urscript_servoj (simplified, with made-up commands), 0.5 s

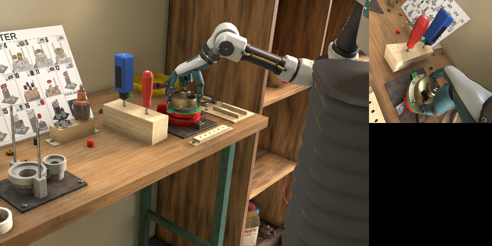R joints 3 22 105 15 -71 9, 463 -347 85, -1 -2 -100, 100 -7 -1, 73, tips 14 6 125, 23 94 127, 6 93 125, -10 43 56, -22 41 51. Torso joints 452. Base. Camera 335 988 557, 9 -92 -38, -99 -12 7
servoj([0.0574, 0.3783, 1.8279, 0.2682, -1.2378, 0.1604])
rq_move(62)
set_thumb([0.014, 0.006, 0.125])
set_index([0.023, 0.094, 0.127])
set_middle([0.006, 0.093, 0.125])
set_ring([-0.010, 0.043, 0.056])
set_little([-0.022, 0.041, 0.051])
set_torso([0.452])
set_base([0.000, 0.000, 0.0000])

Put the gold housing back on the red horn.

servoj([0.0557, 0.3751, 1.8202, 0.2652, -1.2293, 0.1578])
rq_move(101)
set_thumb([0.016, 0.039, 0.121])
set_index([0.023, 0.085, 0.128])
set_middle([0.006, 0.071, 0.122])
set_ring([-0.010, 0.044, 0.056])
set_little([-0.021, 0.041, 0.051])
set_base([0.000, 0.000, -0.0002])
